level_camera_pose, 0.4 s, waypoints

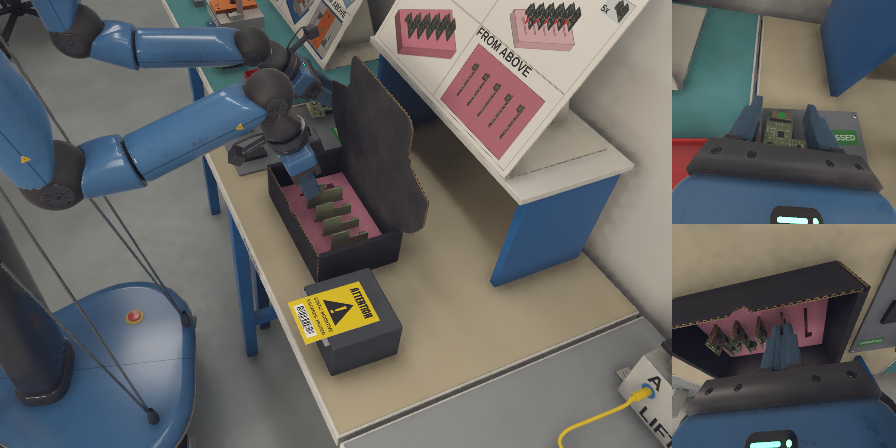R -14 722 773, 28 95 12, -40 0 92, 3. L 27 754 1109, 74 63 23, 29 0 -96, 58. Base. Camera 794, 3 72 69, 100 -4 0
R496681443528595512460500592003 L507689527574563523529500404058 B500500500

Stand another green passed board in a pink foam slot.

R496683443528595512460500592000 L507691528
